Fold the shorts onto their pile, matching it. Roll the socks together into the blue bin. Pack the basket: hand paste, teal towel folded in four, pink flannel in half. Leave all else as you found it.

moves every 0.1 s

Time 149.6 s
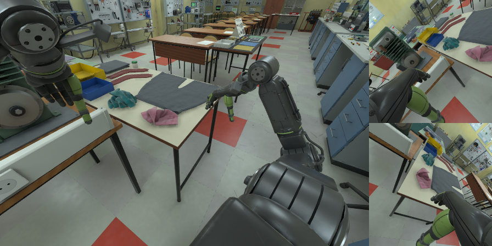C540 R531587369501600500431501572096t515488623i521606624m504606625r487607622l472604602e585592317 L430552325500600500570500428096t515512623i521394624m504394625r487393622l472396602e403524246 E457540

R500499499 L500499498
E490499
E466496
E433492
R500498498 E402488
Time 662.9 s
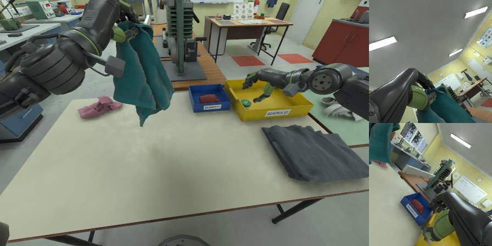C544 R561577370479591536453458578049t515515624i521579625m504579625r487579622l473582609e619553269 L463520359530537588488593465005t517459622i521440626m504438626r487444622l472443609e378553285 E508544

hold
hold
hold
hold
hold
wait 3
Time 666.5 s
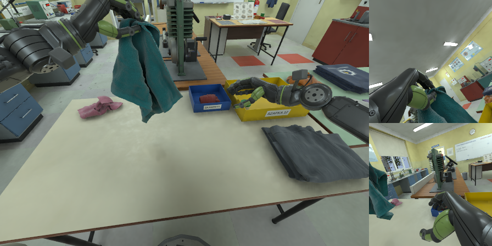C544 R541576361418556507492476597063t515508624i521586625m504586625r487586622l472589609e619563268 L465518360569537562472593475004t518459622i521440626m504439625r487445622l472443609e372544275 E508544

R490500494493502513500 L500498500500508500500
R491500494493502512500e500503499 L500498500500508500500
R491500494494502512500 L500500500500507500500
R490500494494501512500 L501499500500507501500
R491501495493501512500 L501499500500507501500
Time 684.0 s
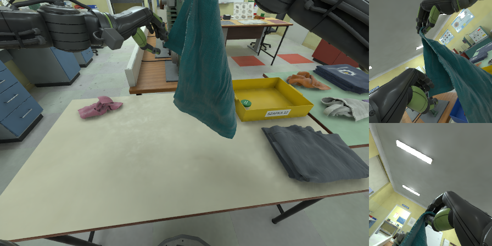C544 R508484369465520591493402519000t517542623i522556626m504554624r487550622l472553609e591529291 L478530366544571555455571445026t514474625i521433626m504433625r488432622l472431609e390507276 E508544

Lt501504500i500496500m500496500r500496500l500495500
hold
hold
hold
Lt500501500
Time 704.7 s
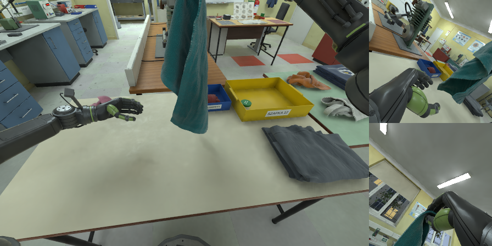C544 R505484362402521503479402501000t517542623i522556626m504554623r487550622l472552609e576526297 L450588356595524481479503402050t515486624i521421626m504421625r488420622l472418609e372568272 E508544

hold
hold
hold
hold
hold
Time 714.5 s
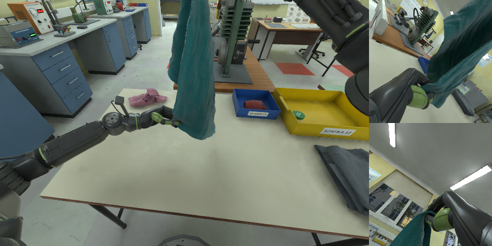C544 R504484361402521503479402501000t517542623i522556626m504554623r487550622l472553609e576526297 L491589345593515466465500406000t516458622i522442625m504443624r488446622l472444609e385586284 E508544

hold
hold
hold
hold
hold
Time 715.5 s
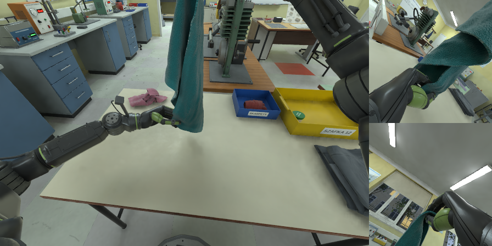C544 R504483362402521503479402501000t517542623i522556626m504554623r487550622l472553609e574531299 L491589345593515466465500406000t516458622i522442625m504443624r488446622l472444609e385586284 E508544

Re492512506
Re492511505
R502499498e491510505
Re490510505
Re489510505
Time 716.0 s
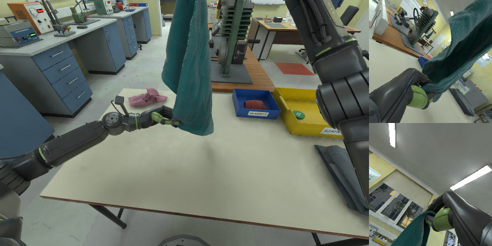C544 R504483362402521503479402501000t517542623i522556626m504554623r487550622l472552609e571537302 L491589345593515466465500406000t516458622i522442625m504443624r488446622l472444609e386586284 E508544

Re488508505
Re488507504
Re487507504
Re486506504
Re486504503
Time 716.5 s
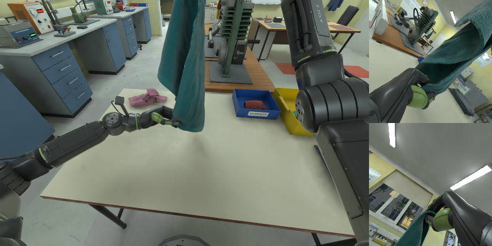C544 R504484361402521503479402501000t517542623i522556626m504554623r487550622l472553609e564542304 L491590345593515466465500406000t516458622i522442625m504443624r488446622l472444609e386586284 E508544

Re486504502
R502499498e484503502
R505499497500501500500e488505502 L501497500501500501500
R517500494499506498500e504514502 L501494503504499503500
R529499491498510497500e520520500 L502490505506497505500
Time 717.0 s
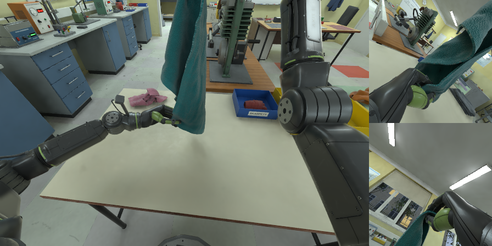C544 R507484361403522506478403503000t517542623i522556626m504554623r487550622l472553609e560546305 L491589346593518467466502406000t516458622i522442625m504443624r488446622l472444609e386585284 E508544

R536500489498512496500e527521497 L504488506508497507500
R535501488498512496500 L504487506508497507500
R534503489497512496500 L503487507508497507500
R534504489497513495500 L502486507509497508500
R535506489497514495500 L503485507509497508500
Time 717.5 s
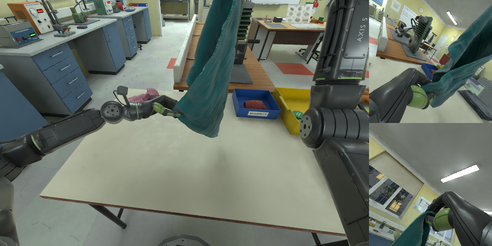C544 R526486357409531527472405514000t517542623i522556626m504554623r487550622l472553609e576556302 L492583351591535476471512405000t516457622i522442625m504443624r488446622l472444609e384575289 E508544

R535507488497514495500 L504485506509497508500
R536508488497514495500 L504484506510496509500
R536509489497515495500e530509484 L503484505510496509500l500501500
R535510489497515495500e528508483 L503483503510497508500
R531511490497514495500e527507482 L502484502509497508500
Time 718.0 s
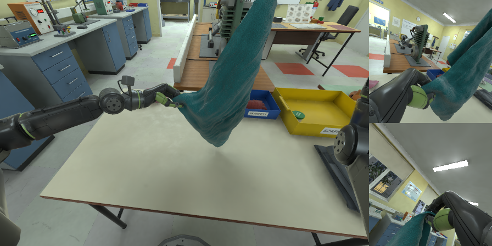C544 R545491353423541549469409527000t517542623i522556626m504554623r487550622l472552609e594562294 L493576355585552490474524406000t516457622i522442625m504443624r488446622l472445609e384562293 E508544

R525509492497512495500e521504485 L502487501508497507500e502486504
R519507494497509496500 L501490500506498505500
R514503493499508496500e490507506 L501490500505498504500
R517507494498509497500e463512523 L501489500505497505500
R523512496494511498500e454510526 L500486499506496507500
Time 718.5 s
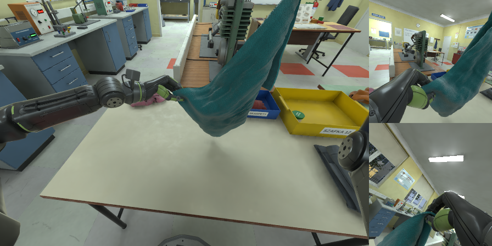C544 R557496350437548561469412537000t517542623i522556626m504554623r487550622l472552609e593566294 L494571356579561501476532408000t516457622i522442625m504443624r488446622l472445609e385557294 E508544

R528516495491512498500e463503519 L500483498507495509500i499510497
R531518492490512498500e475500512 L502480497507494510500
R531520491489512499500e484500507 L503480497506494509500
R529522493489512499500e489502504 L502480498506494509500t501487495r500501500
R527525494489512499500e495505501 L501481498505493509500
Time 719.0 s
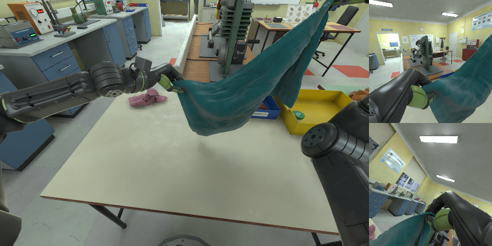C544 R574507347452561563478422558000t516542623i522556626m504554623r488550622l472552609e580567300 L494562356566573517479539410000t516458622i521442625m504443624r488446622l472445609e387552297 E508544

R525526494490511499500e501509498 L501481498505493509500
R524527494490511499500e503510497 L502481498505494509500
R524528494490511499500e503512496 L502480497505494508500m500503499
R522528495490510499500e504513495 L502481497505494508500
R520530496490510499500e504516494 L502481498505494508500i499511496
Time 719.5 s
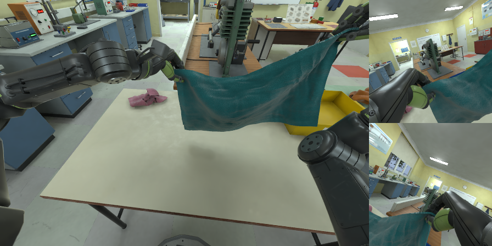C544 R587523345466573559491435575000t516542623i522556626m504554623r487550622l472552609e581573298 L494552356551580531484544412000t516457622i521442626m504443625r488447622l472445609e393544301 E508544

R519530496491510499500e505517493 L502482499505495508500
R518529496491510499500e505518492 L501483499505495508500l500501500
R516528496492509500500e504517492 L501484498504495507500
R514527497492508500500e503517492 L501484498504495506500
R511522497494507499500e502514493 L501487498503496505500
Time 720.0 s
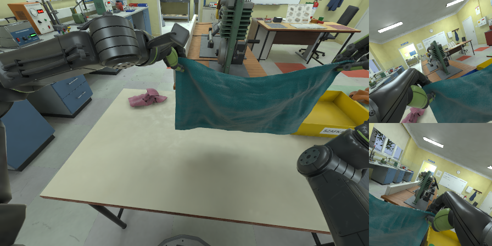C544 R597540343476582552505448585000t516542623i522556626m504554623r487550622l472552609e583582294 L494544356536583542486549414000t516457622i521442626m504443625r488447622l472446609e399536304 E508544

R505510498497504499500 L500492498502498503500
hold
R499498499
hold
hold
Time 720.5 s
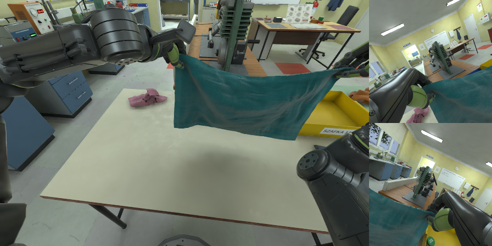C544 R599543343479584550508450586000t516542623i522556626m504554623r487550622l472552609e584584293 L494542356533584544486550415000t516457622i521442626m504443625r488447622l472446609e400534304 E508544

hold
R499499499 L499499499
R498499500
hold
L499499499
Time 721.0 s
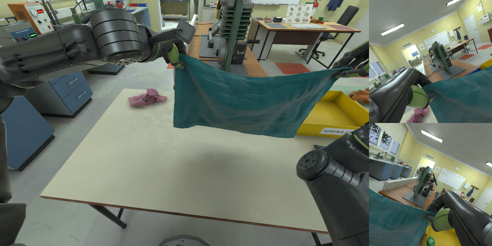C544 R599543343479584551508450586000t516542623i522556626m504554623r488550622l472552609e583584293 L494542356533584544486550415000t516457622i521442626m504443625r488447622l472446609e400534304 E508544

hold
hold
hold
E494502
E473509
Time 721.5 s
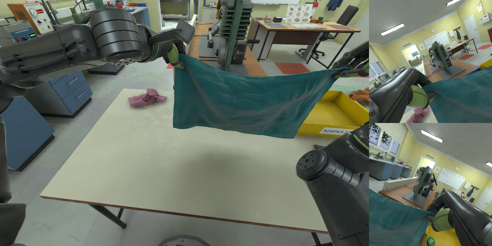C544 R598543343478584550507450586000t516542623i522556626m504554623r488550622l472552609e583584294 L493542356533584544487550415000t516457622i521442626m504443625r488447622l472446609e400534304 E508544

E447518
E431523
E437521
hold
hold
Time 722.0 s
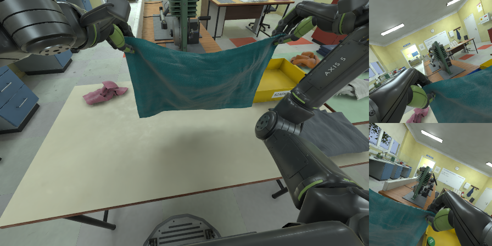C549 R562541368465584542483450585000t516542623i522556626m504554623r488550622l472552609e561582316 L458540351519584551511550414000t516457622i521442626m504443625r488447622l472446609e383532274 E491550

hold
hold
hold
hold
hold
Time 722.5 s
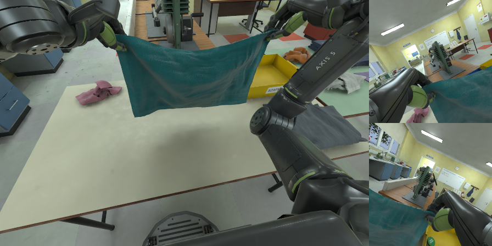C550 R559541370464584541481450584000t516542623i522556626m504554623r488550622l472552609e559582318 L455540350518584552513550414000t516457622i521442626m504443625r488447622l472446609e382532272 E490550

hold
hold
hold
R495496500502497501500
R489494502505493502500
R486493504507491502500e496504499
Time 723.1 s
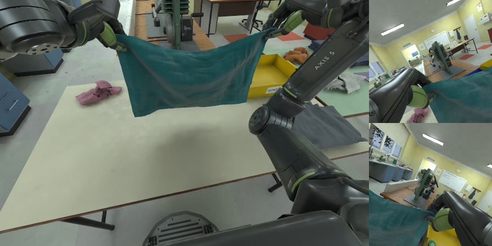C550 R557540370461582542478447582000t516542623i522556626m504554623r488550622l472552609e558582318 L455540350518584552513550414000t516457622i521442626m504443625r488447622l472446609e382532272 E490550

R485493504508491502500e500505498
R484493504508491503500e498505498
R483492504509490503500e494503499
R483491505509489503500e497503499
R482492505509489503500e500504498
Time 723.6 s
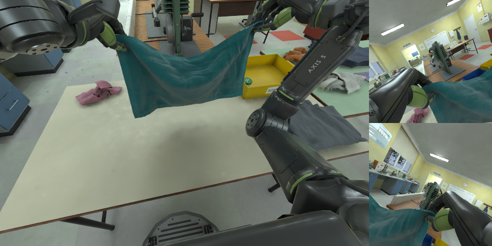C550 R547536374449573546467434567000t516542623i522556626m504554623r488550622l472552609e557584317 L455540350518584552513550414000t516457622i521442626m504443625r488447622l472446609e382532272 E490550

R482492505509489503500e498503499
R482491505509489503500e499503499
R482492505509489503500e501502499
R483492505509489503500e498501500
R483492506509490503500e494499501
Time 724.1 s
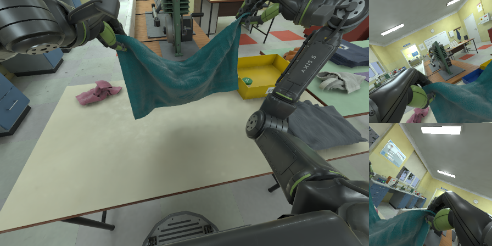C550 R537532377436562545458423548000t516542623i522556626m504554623r487550622l472552609e557585317 L455540350518584552513550414000t516457622i521442626m504443625r488447622l472446609e382532272 E490550

R483492506509490503500e496498501
R483492505508490503500e501498501
R485493504508491503500e500498501
R487493504507492503500e501497501
R488493503506492502500e503496501
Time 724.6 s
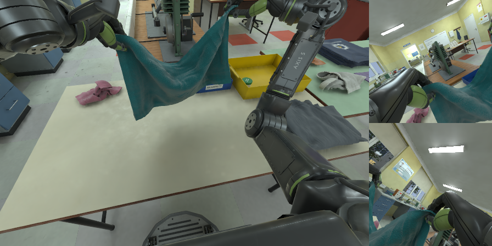C550 R528528380425552541456415528000t517542623i522556626m504554623r487550622l472552609e556584317 L455540350518584552513550414000t516457622i521442626m504443625r488447622l472446609e382532272 E490550

R493495502e503497501
hold
R500499498501500500500
hold
hold
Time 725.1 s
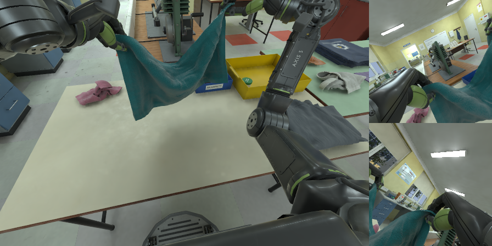C550 R526527381423550539455413523000t517542623i522556626m504554623r488550622l472552609e557583318 L455540350518584552513550414000t516457622i521442626m504443625r488447622l472446609e382532272 E490550

hold
hold
hold
hold
hold
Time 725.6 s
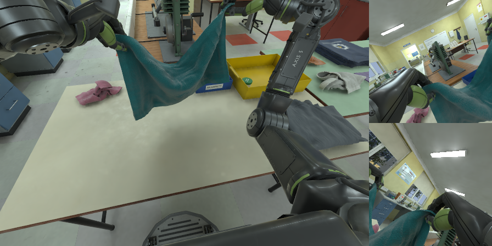C550 R526528381423550539456413523000t517542623i522556626m504554623r488550622l472552609e557583317 L455540350518584552513550414000t516457622i521442626m504443625r488447622l472446609e382532272 E490550

hold
hold
hold
hold
hold
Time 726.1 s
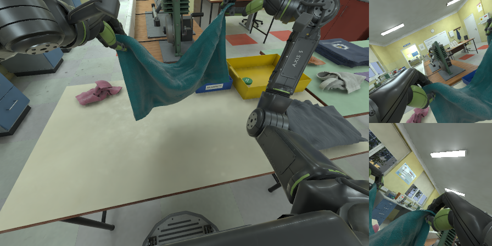C550 R526528381423550539456413523000t517542623i522556626m504554623r488550622l472552609e557583317 L455540350518584552513550414000t516457622i521442626m504443625r488447622l472446609e382532272 E490550

hold
hold
hold
hold
hold
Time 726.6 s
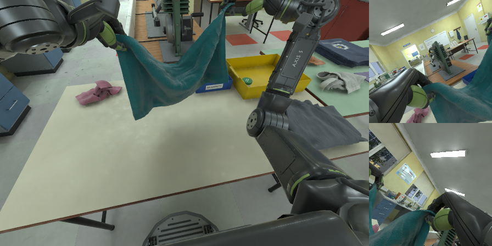C550 R526528381423550539456413523000t517542623i522556626m504554623r488550622l472552609e557583318 L455540350518584552513550414000t516457622i521442626m504443625r488447622l472446609e382532272 E490550

hold
hold
hold
hold
hold
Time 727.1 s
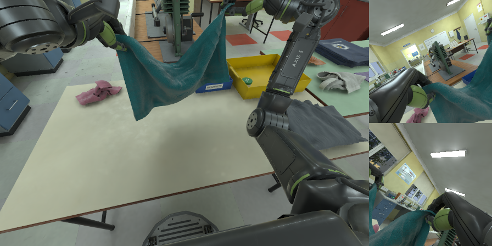C550 R526528381423550539456413523000t517542623i522556626m504554623r487550622l472552609e557583318 L455540350518584552513550414000t516457622i521442626m504443625r488447622l472446609e382532272 E490550

hold
hold
hold
hold
hold
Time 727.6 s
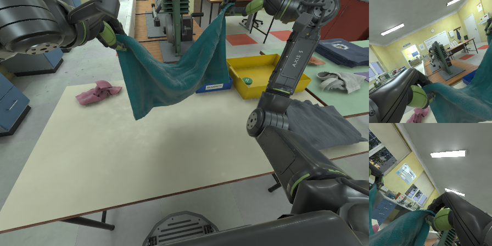C550 R526528381423550539456413523000t517542623i522556626m504554623r488550622l472552609e557583318 L455540350518584552513550414000t516457622i521442626m504443625r488447622l472446609e382532272 E490550

hold
hold
hold
hold
hold
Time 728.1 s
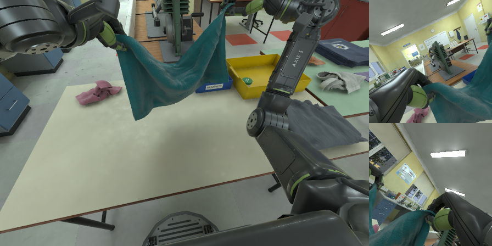C550 R526528381423550539456413523000t517542623i522556626m504554623r487550622l472552609e557583317 L455540350518584552513550414000t516457622i521442626m504443625r488447622l472446609e382532272 E490550

hold
hold
hold
hold
hold
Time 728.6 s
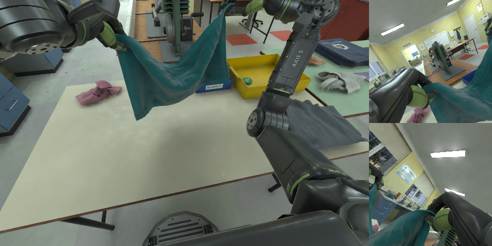C550 R526528381423550539456413523000t517542623i522556626m504554623r487550622l472552609e557583317 L455540350518584552513550414000t516457622i521442626m504443625r488447622l472446609e382532272 E490550

hold
hold
hold
hold
hold
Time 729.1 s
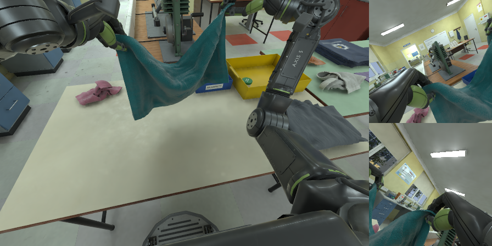C550 R526528381423550539456413523000t517542623i522556626m504554623r488550622l472552609e557583317 L455540350518584552513550414000t516457622i521442626m504443625r488447622l472446609e382532272 E490550

hold
hold
R500498499e510501498
Re527503495
Re538502492
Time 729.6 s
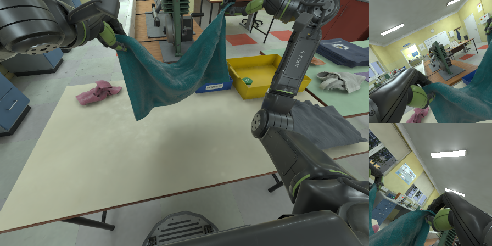C550 R526527381423550539455414523000t517542623i522556626m504554623r487550622l472552609e563583317 L455540350518584552513550414000t516457622i521442626m504443625r488447622l472446609e382532272 E490550

R501499498e540500490
Re540495489
Re539492488
R499498499e537488488
Re533486489
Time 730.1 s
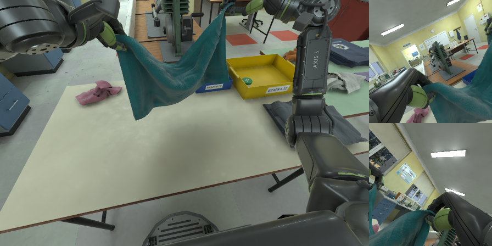C550 R526528381423550539455414523000t517542623i522556626m504554623r488550622l472552609e584580311 L455540350518584552513550414000t516457622i521442626m504443625r488447622l472446609e382532272 E490550

Re531483489
Re528481489
R499498498e525479489
Re522478490
Re519477491
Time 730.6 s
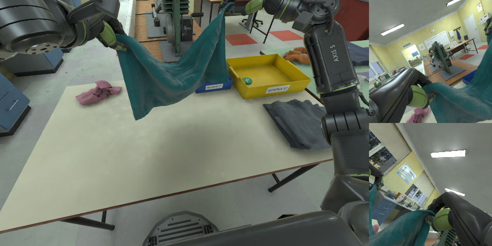C550 R526527381423550540456413523000t517542623i522556626m504554623r488550622l472552609e599569305 L455540350518584552513550414000t516457622i521442626m504443625r488447622l472446609e382532272 E490550

Re515480492
Re513479493
Re511479494
Re510479493
Re508480494
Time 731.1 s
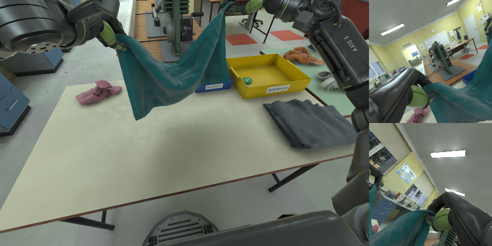C550 R526527381423550540456413523000t517542623i522556626m504554623r487550622l472552609e607558300 L455540350518584552513550414000t516457622i521442626m504443625r488447622l472446609e382532272 E490550

Re507480495
R498499499e505482496
Re503482496 Le500499500
Re502485497
hold
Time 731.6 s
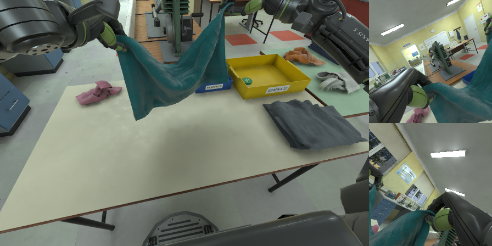C550 R526527381423550540456413523000t517542623i522556626m504554623r488550622l472552609e609548297 L455540350518584552513550414000t516457622i521442626m504443625r488447622l472446609e382532272 E490550

R500498498
hold
hold
hold
hold
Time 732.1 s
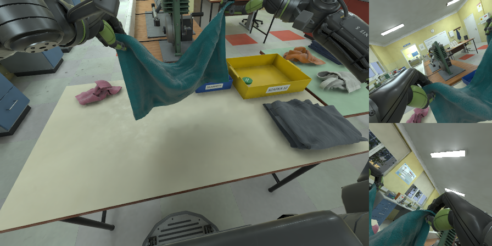C550 R526527381423550540456413523000t517542623i522556626m504554623r488550622l472552609e610548297 L455539350518584552513550414000t516457622i521442626m504443625r488447622l472446609e382532272 E490550

hold
hold
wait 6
R500495500501503502500
R500491500502507504500
R500490499502508505500
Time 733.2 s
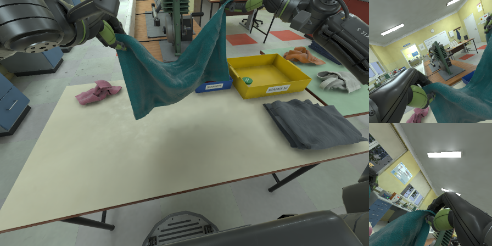C550 R526525382424546545461411524000t517542623i522556626m504554623r488550622l472552609e610548296 L455539350518584552513550414000t516457622i521442626m504443625r488447622l472446609e382532272 E490550

R501490499502508505500
R502490500502508504500
R503490499502508504500
R503491498502509505500
R504492497502509505500
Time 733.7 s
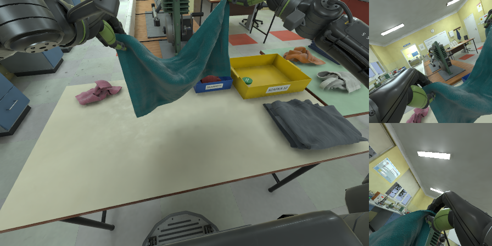C550 R528520382428538559473408527000t517542623i522556626m504554623r487550622l472552609e613549293 L455539350518584552513550414000t516457622i521442626m504443625r488447622l472446609e382532272 E490550

R504493497502508504500
R504493497502508504500
R505493497501509504500
R506494496501509504500
R506494495501508504500
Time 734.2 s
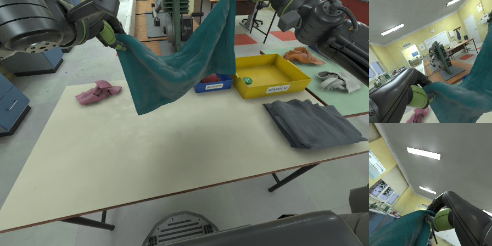C550 R531517382436531570484405528000t516542623i522556626m504554623r487550622l472552609e615548290 L455539350518584552513550414000t516457622i521442626m504443625r488447622l472446609e382532272 E490550

R507496495501508504500
R507495494501508504500
R507496494500509504500
R508496493500509504500
R508498493500508504500
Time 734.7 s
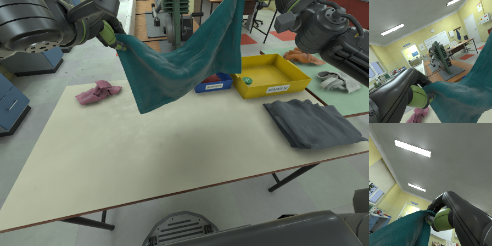C550 R536515379446526580496404529000t516543623i522556626m504554623r488550622l472552609e618547286 L455539350518584552513550414000t516457622i521442626m504443625r488447622l472446609e382532272 E490550

R509498492500508504500
R509498492500508503500
R505498495500505502500
hold
hold
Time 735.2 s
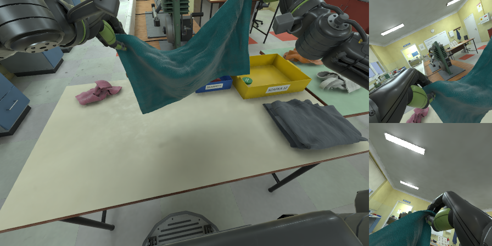C550 R540515378452524585503404529000t516543623i522556626m504554623r487550622l472552609e619548284 L455539350518584552513550414000t516457622i521442626m504443625r488447622l472446609e382532272 E490550

hold
hold
hold
R499498498
R498498498
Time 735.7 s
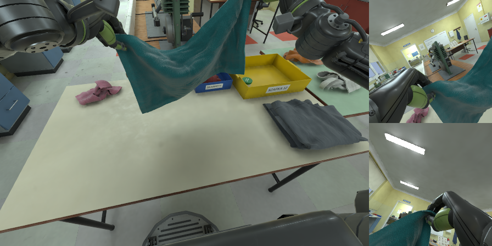C550 R540515378452524585503404529000t516543623i522556626m504554623r487550622l472552609e619548284 L455539350518584552513550414000t516457622i521442626m504443625r488447622l472446609e382532272 E490550

hold
hold
hold
hold
hold
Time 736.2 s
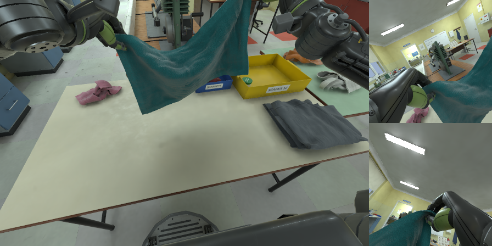C550 R539515378452524585503404529000t516543623i522556626m504554623r487550622l472552609e619548284 L455539350518584552513550414000t516457622i521442626m504443625r488447622l472446609e382532272 E490550

hold
hold
hold
hold
R500499498500501499500
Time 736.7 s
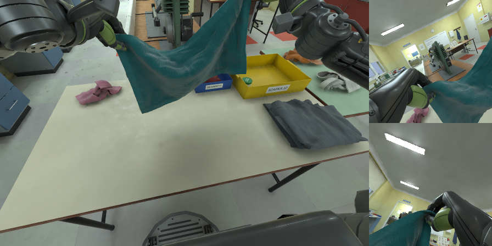C550 R539515378453524585503404529000t516543623i522556626m504554623r488550622l472552609e619548284 L455539350518584552513550414000t516457622i521442626m504443625r488447622l472446609e382532272 E490550

R504504496497502498500 L499501497
R509509494493503497500 L500503495
R512512493491505495500 L500504494500499501500
R512513492490505494500 L500503494
R513515492489505494500 L500504494500499501500
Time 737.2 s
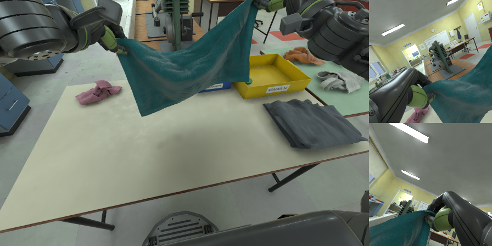C550 R546522375461540583498409542000t516542623i522556626m504554623r488550622l472552609e621546279 L455541348517584552513550415000t516457622i521442626m504443625r488447622l472446609e381532272 E490550

R512516492488505494500 L499505494
R512517492488506494500 L500505494499500501500
R511517491488506494500 L499504493
R512518490487504495500 L500504493500499501500
R511519489487502496500 L500505493500499501500
